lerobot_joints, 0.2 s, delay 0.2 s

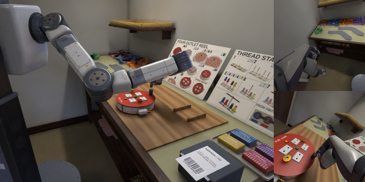R joints 135 139 -100 79 111 -106 -78, 153 -629 906, 22 26 -94, 78 53 33, 0, tips 21 45 80, 17 48 125, 6 44 75, -10 40 66, -23 38 60. L joints 71 96 -50 116 114 -68 16, 422 360 1110, -10 -36 -93, -97 23 2, 27, tips 15 -14 124, 21 -77 125, 6 -34 76, -9 -32 67, -20 -34 61. Torso joints 667. Base. Camera -666 -692 1225, 91 15 -39, 17 -99 0
{"right_j1.pos": 135.1, "right_j2.pos": 138.9, "right_j3.pos": -100.0, "right_j4.pos": 79.0, "right_j5.pos": 111.2, "right_j6.pos": -105.9, "right_j7.pos": -78.4, "right_grip.pos": 0, "right_thumb_x.pos": 20.9, "right_thumb_y.pos": 44.6, "right_thumb_z.pos": 80.5, "right_index_x.pos": 17.2, "right_index_y.pos": 48.1, "right_index_z.pos": 124.6, "right_middle_x.pos": 6.2, "right_middle_y.pos": 43.8, "right_middle_z.pos": 74.6, "right_ring_x.pos": -10.2, "right_ring_y.pos": 39.8, "right_ring_z.pos": 66.4, "right_little_x.pos": -22.5, "right_little_y.pos": 38.4, "right_little_z.pos": 59.6, "left_j1.pos": 70.5, "left_j2.pos": 95.9, "left_j3.pos": -49.7, "left_j4.pos": 115.8, "left_j5.pos": 113.8, "left_j6.pos": -68.3, "left_j7.pos": 16.3, "left_grip.pos": 28, "left_thumb_x.pos": 15.1, "left_thumb_y.pos": -13.6, "left_thumb_z.pos": 124.4, "left_index_x.pos": 21.4, "left_index_y.pos": -77.0, "left_index_z.pos": 124.8, "left_middle_x.pos": 5.6, "left_middle_y.pos": -34.2, "left_middle_z.pos": 76.3, "left_ring_x.pos": -9.4, "left_ring_y.pos": -32.5, "left_ring_z.pos": 66.7, "left_little_x.pos": -20.1, "left_little_y.pos": -34.1, "left_little_z.pos": 61.0, "t1.pos": 666.6, "forward.pos": 0.0, "left.pos": 0.0, "turn_left.pos": 0.0}

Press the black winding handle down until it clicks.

{"right_j1.pos": 129.4, "right_j2.pos": 143.3, "right_j3.pos": -99.6, "right_j4.pos": 84.8, "right_j5.pos": 114.0, "right_j6.pos": -95.0, "right_j7.pos": -73.4, "right_grip.pos": 0, "right_thumb_x.pos": 21.5, "right_thumb_y.pos": 44.2, "right_thumb_z.pos": 80.9, "right_index_x.pos": 17.1, "right_index_y.pos": 48.1, "right_index_z.pos": 124.7, "right_middle_x.pos": 6.2, "right_middle_y.pos": 43.3, "right_middle_z.pos": 74.9, "right_ring_x.pos": -10.2, "right_ring_y.pos": 39.6, "right_ring_z.pos": 66.7, "right_little_x.pos": -21.9, "right_little_y.pos": 38.2, "right_little_z.pos": 60.0, "left_j1.pos": 70.5, "left_j2.pos": 96.1, "left_j3.pos": -49.8, "left_j4.pos": 115.9, "left_j5.pos": 113.9, "left_j6.pos": -68.2, "left_j7.pos": 16.1, "left_grip.pos": 28, "left_thumb_x.pos": 15.3, "left_thumb_y.pos": -13.6, "left_thumb_z.pos": 124.4, "left_index_x.pos": 21.4, "left_index_y.pos": -76.8, "left_index_z.pos": 124.8, "left_middle_x.pos": 5.6, "left_middle_y.pos": -33.9, "left_middle_z.pos": 76.5, "left_ring_x.pos": -8.9, "left_ring_y.pos": -32.3, "left_ring_z.pos": 67.2, "left_little_x.pos": -18.8, "left_little_y.pos": -33.8, "left_little_z.pos": 61.7, "t1.pos": 667.1, "forward.pos": 0.0, "left.pos": 0.0, "turn_left.pos": 0.0}
